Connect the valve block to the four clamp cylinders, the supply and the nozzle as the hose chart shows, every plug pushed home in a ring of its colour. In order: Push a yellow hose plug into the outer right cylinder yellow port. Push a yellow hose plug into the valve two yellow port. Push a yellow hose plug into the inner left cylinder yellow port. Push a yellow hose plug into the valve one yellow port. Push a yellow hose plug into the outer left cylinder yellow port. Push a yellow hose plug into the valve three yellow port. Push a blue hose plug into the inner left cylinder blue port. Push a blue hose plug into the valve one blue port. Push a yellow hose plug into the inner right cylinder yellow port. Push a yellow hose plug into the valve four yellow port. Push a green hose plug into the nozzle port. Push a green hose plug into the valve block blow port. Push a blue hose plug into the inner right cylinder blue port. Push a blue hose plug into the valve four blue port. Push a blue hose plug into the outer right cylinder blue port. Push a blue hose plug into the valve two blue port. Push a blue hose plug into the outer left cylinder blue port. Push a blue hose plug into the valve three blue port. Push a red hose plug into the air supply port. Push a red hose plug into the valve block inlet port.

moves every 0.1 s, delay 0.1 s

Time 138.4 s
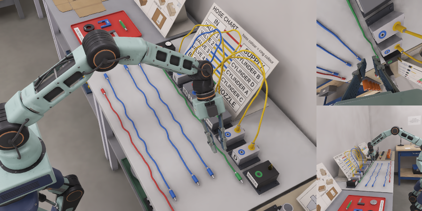C549 R554760425527581448595487528024e461660437

R516514486487490504500
R513517485489492503500
R509514486492494501500
R505510490495496501500
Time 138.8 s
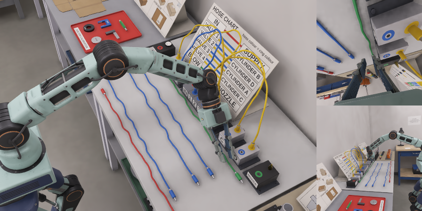C549 R560766419530573438591499542024e466671440

R502505496
hold
hold
hold
hold
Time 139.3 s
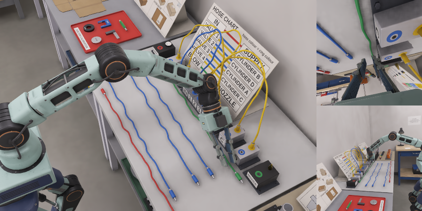C549 R561768417531571437590500544024e467674441

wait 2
R499496495505500502500
R499492490510500505500
R499489486513500506500
R499489486515499507500
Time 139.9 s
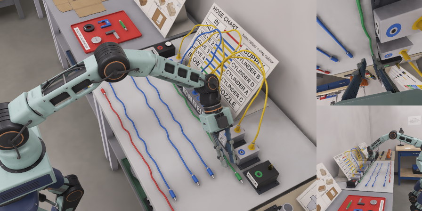C549 R561766415528576442590500544024e467670436

R498489486516499508500
R499488485516499508500
R500488485516499508500
R500490486515500508500
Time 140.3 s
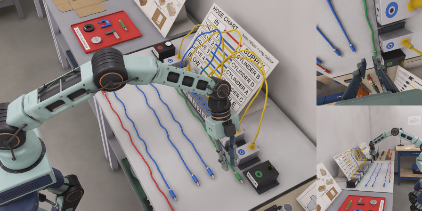C549 R561761409520590461589500545024e468663420

R504492490513500506500
R509496496510500505500
R514501503506500503500
R518504507
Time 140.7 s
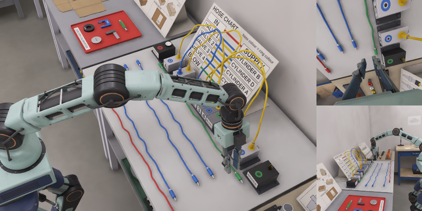C549 R563758406510598481589500546024e472670408

R515503507
R510502505500500500500
hold
R502501501
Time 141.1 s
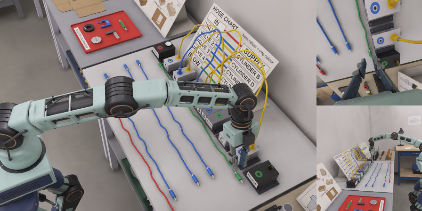C549 R569759408509598482589500546024e476679410

hold
hold
hold
hold
hold
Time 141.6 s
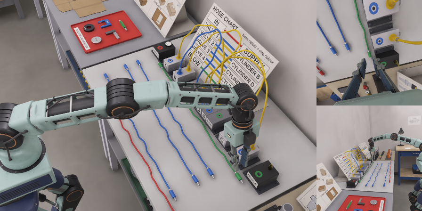C549 R569759408510598482589500546024e476680410

R499514501
R499527502
R500530502
R501524502
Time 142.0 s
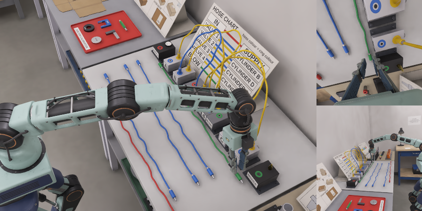C549 R569767409509598482589500546024e476681411

R500517501
R499511500
R495505497
R489502494
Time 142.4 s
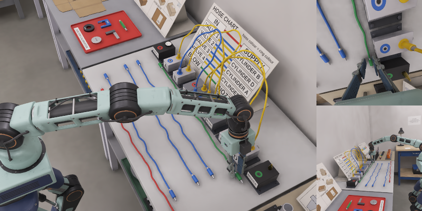C549 R568773409509598482589500546024e477684411

R486499492
R485500493
R486500493
R487499493
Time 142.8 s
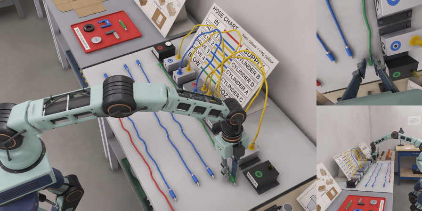C549 R562774406510598482589500546024e474673408

R492494496
R497489501498500500500
R501489506494500497500
R500493510489500495500
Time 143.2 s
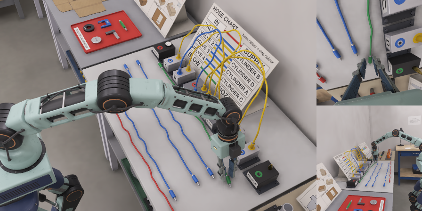C549 R560770405511597479589500546024e472669407

R500496512486500494500
R501498513485500493500
R501499513485500493500
R501498513485500492500
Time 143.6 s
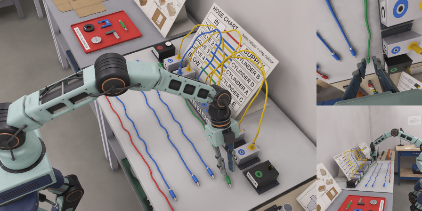C549 R560769410520590460589500546024e469666420

R501498513485500492500
R500499513485500493500
R501500511487500494500
R501499508490500495500
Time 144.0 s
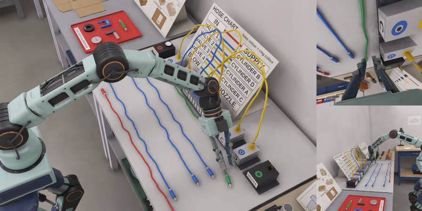C549 R560768416530575441589500546024e466670439

R501499504495500497500
hold
hold
hold
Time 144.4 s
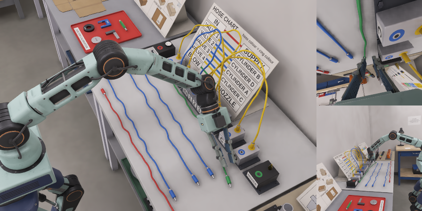C549 R561768417532571437589500546024e465672442

hold
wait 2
R500503490499507500500
R500505481499514500500
R501508477500517501500
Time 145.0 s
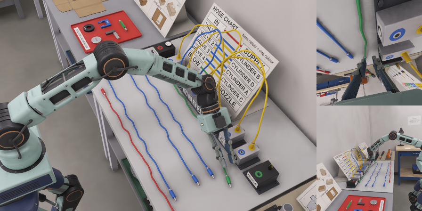C549 R560769414528570435592500539024e468677440

R501507478500516501500
R500510484500511500500
R500513491500506500500
R500511496500503500500
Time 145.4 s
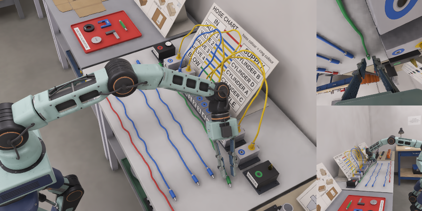C549 R561773406513571431598501520024e473688436

R500509499
hold
hold
R500504500500499500490
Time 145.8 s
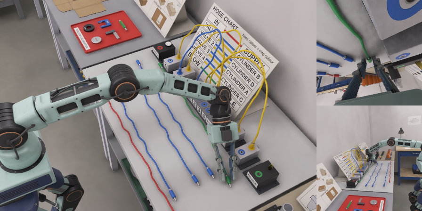C549 R561775405512571430598501518024e474690436

R500504500500499500490
R500504500500500500490
R501504501500500500484
hold
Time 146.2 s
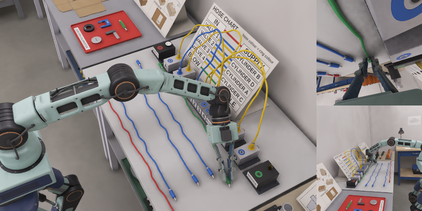C549 R561775405513570430598501519013e473690436

hold
hold
hold
R501490499506503498500
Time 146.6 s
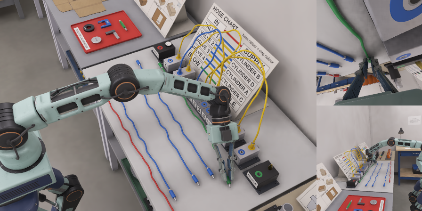C549 R561775405513570430598501519012e473691436

R502477498511506496500
R502470497513508494500
R501474496515510493500
R502480495515510493500
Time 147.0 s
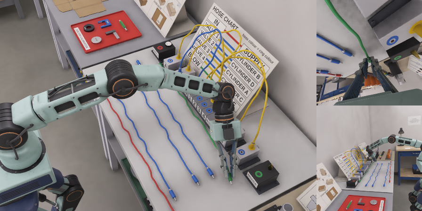C549 R561767405512578438599493511012e473681432

R503483495515510493500
R502485495515510492500
R502486495515510492500
R502485494516510493500
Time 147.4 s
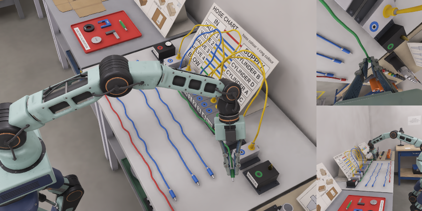C549 R562759403513589455598482492012e470669423

R502486494516510493500
R502487494515510493500
R501487494515510493500
R501487493516510492500
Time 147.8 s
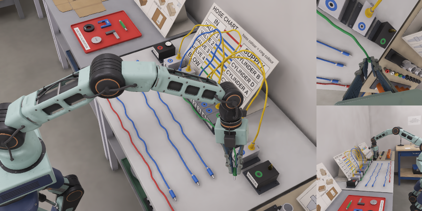C549 R563753400518595477592475470012e466658411

R501489494516510492500
R502492495515510493500
R504496495515510493500
R505498495515510493500
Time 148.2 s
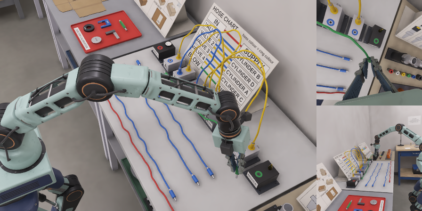C549 R564749398527596495583474450012e461652401

R505499495515509493500
R505500495515509492500
R505501495516510492500
R505501495516510492500
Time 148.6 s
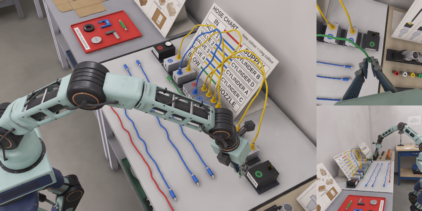C549 R566748396537593510573478435012e459650393

R505501496515510493500
R507503498515510493500
R510505500515509492500
R518508504515509492500
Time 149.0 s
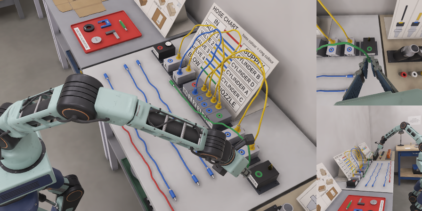C549 R569749395549584523559487421012e456650382

R525511509514509493500
R526513512511507495500
R523511511507505496500
R516507508504503497500
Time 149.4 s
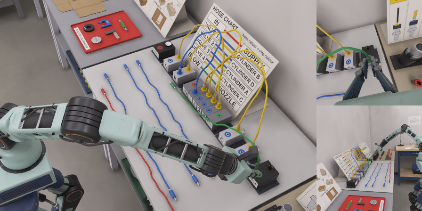C549 R578753398560573532548499412012e459659374

R508504505
R503502502
hold
R500500500
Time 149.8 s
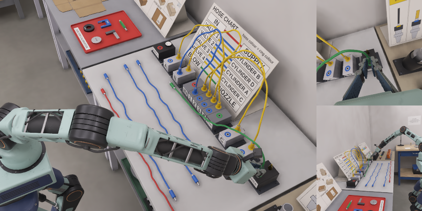C549 R583755401563571533546501411012e462663374

hold
hold
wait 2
R500503501
R500505502
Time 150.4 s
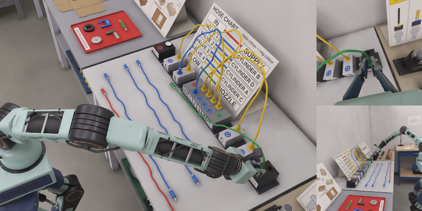C549 R583756401563571533546501411012e462663374

R500506502
R500506501
R499505500
R498505499
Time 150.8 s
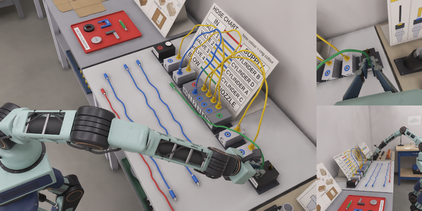C549 R583758401563570533546501411012e462664374

R499507500
R499507500
R499507500
hold
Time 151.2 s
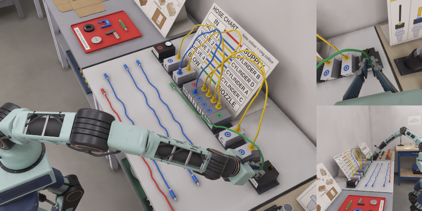C549 R583759401563570533546501411012e463665373

hold
hold
hold
R500508500499500502500
R500513500498500504500
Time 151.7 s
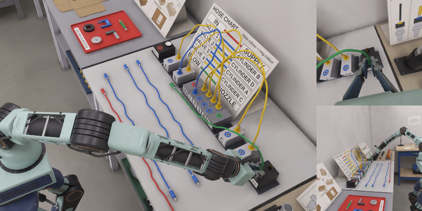C549 R582759401563570533546501411012e463666373

R499515500
R499517500499500503500
R498517499500500502500
R498515499501499501500
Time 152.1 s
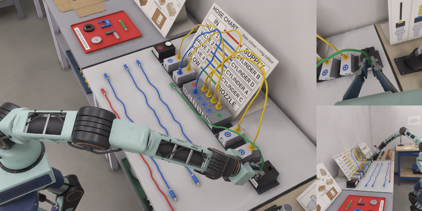C549 R582760401562571532546500411012e464666374

R498507499501500501500
R500502500500500501500
R500499500
R500498500
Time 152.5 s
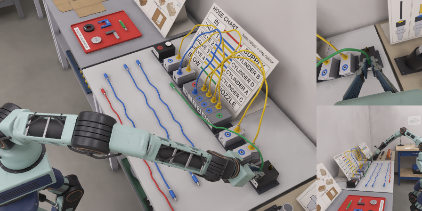C549 R583761401563570533546501411012e463667372

hold
R500497500
hold
hold
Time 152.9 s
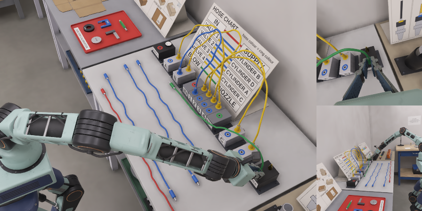C549 R583761401562571533546501411012e463666373

R500498500500500499512
hold
hold
hold
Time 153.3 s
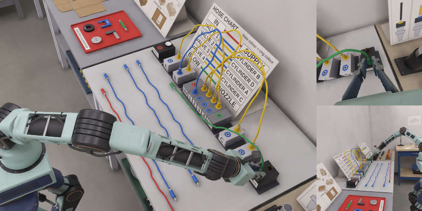C549 R583760401563570533546500411024e463666373

R494499498
R485494493501501501500
R476488488501504503500
R470484485502508506500
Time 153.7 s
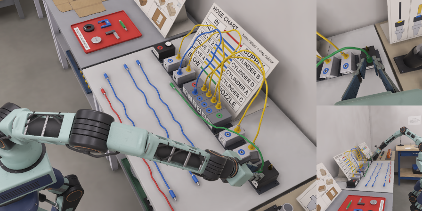C549 R580759400563571533545501411024e461664371

R466484492503511509500
R466486502503513510500
R467490517504514511500
R468494531504515512500
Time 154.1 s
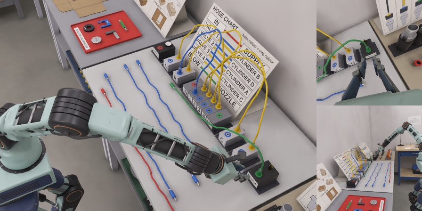C549 R566753396559576526531508405024e452649376

R468497540504515513500
R469498544503516512500
R469498543503516512500
R469498545504515512500
